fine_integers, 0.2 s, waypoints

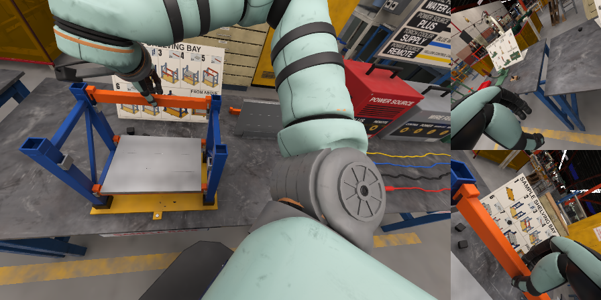R 479 -230 1009, -11 -16 -98, 72 -69 4, 12, tips 13 27 105, 19 51 105, 4 52 105. L 439 407 1015, 0 -12 -99, -100 3 0, 34, tips 13 -16 104, 18 -62 105, 3 -63 105. Base. Head -49 45. Camera 159 -61 1277, 30 -54 -79, -74 -65 17
47852,-23020,100858,27818,11809,-2456,1153,1298,2744,10466,1870,5123,10486,360,5192,10508,43919,40684,101543,21263,-21943,1315,3365,1284,-1608,10424,1777,-6209,10501,332,-6256,10498,0,0,0,-8599,7775

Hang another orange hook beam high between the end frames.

47822,-22980,100783,27793,11718,-2507,0,1386,3941,10077,1804,4459,10269,373,4714,10320,43883,40691,101555,21264,-21943,1319,3342,1297,-1654,10422,1775,-6212,10499,336,-6212,10494,-1,-2,-2,-8595,7774
